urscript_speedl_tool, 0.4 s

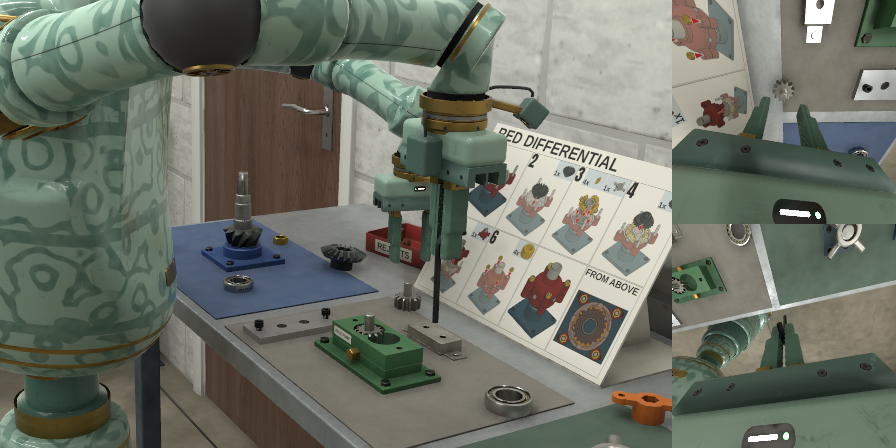R 120 291 959, 0 100 1, 51 0 -86, 5. L 127 452 1440, 0 100 0, -96 0 -28, 38. Base. Camera 540, 1 27 96, 100 -3 0

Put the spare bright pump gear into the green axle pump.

speedl(in_tool([0.000, 0.000, 0.000, 0.00, 0.00, 0.00]), a=5) # right
rq_move(254) # right
speedl(in_tool([0.000, -0.001, 0.016, 0.00, 0.00, 0.00]), a=5) # left
rq_move(166) # left
set_base([0.000, 0.000, 0.000])
